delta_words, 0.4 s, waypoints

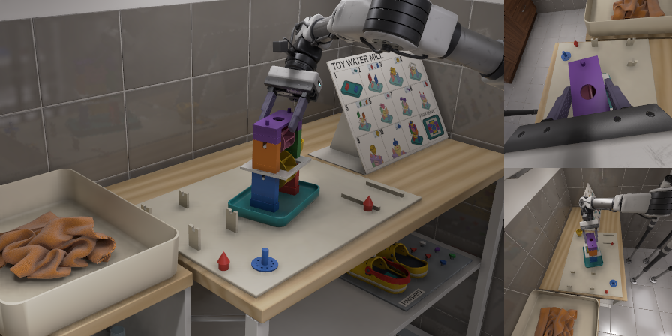R 64 391 1190, -34 71 -61, -87 0 49, 60. Base. Camera 590, 1 38 92, 100 -2 0

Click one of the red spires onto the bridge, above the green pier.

R right 5 up 18 away 8 tipaway 0 open 8 B500500500
